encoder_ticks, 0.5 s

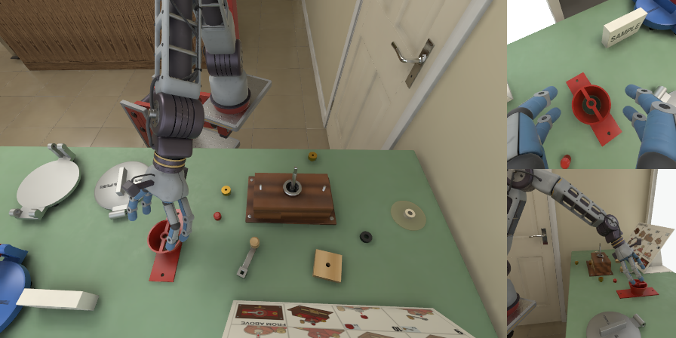R joints 66 22 105 -41 27 153, 509 -622 102, -7 -58 -81, -99 11 1, 100, tips 19 -58 147, 18 58 147, -18 58 147, -18 -58 146. Torso joints 300. Camera 808 -699 593, -29 50 -81, 89 45 -4
2797,2299,3240,1578,2360,3794,100,19,-58,147,18,58,147,-18,58,147,-18,-58,146,300

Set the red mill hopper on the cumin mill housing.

2797,2302,3241,1570,2355,3801,100,19,-58,146,18,58,146,-18,58,146,-18,-58,146,300
